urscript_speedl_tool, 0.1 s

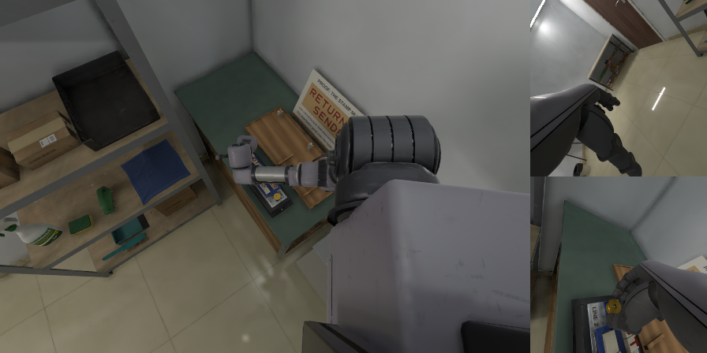R -86 882 499, 2 100 4, 8 -4 100, 30, tips 15 24 124, 22 68 125, 5 70 126, -12 42 58, -27 39 53. L -150 818 -324, -3 94 -34, 96 12 25, 96, tips 15 12 123, 26 -105 124, 5 -106 125, -16 -106 122, -40 -102 103. Base. Head -83 66. Camera 1750, 0 91 41, 100 0 0

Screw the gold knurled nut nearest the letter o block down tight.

speedl(in_tool([-0.003, -0.005, 0.004, -0.02, 0.05, -2.14]), a=5) # right
rq_move(172) # right
set_thumb([0.000, 0.000, 0.000]) # right
set_index([0.000, 0.000, 0.000]) # right
set_middle([0.000, 0.000, 0.000]) # right
set_ring([0.001, -0.007, 0.020]) # right
set_little([0.000, 0.000, 0.000]) # right
speedl(in_tool([0.000, 0.000, 0.000, 0.00, 0.00, 0.00]), a=5) # left
rq_move(0) # left
set_thumb([0.000, 0.000, 0.000]) # left
set_index([0.000, 0.000, 0.000]) # left
set_middle([0.000, 0.000, 0.000]) # left
set_ring([0.000, 0.000, 0.000]) # left
set_little([0.000, 0.000, 0.000]) # left
set_base([0.000, 0.000, 0.00])
set_head([0.00, 0.00])
